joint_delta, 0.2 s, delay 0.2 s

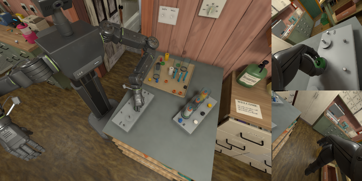R joints 109 113 -82 140 -92 79 -152, 324 -383 1173, 0 0 -100, 100 0 0, 81, tips 13 -10 103, 18 89 104, 3 90 105, -11 90 102, -24 88 86. L joints 55 48 -84 123 35 -55 43, 425 76 915, 0 0 -100, -77 64 0, 33, tips 12 -16 105, 20 -62 105, 5 -62 105, -8 -35 49, -18 -34 45. Torso joints 801. Base. Camera 697 -198 1651, -41 41 -81, 75 67 -4

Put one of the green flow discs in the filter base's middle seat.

Rt500500500 L497499499497496503500485t500492499i499503499m500504499r500500500l500500500 B500500500
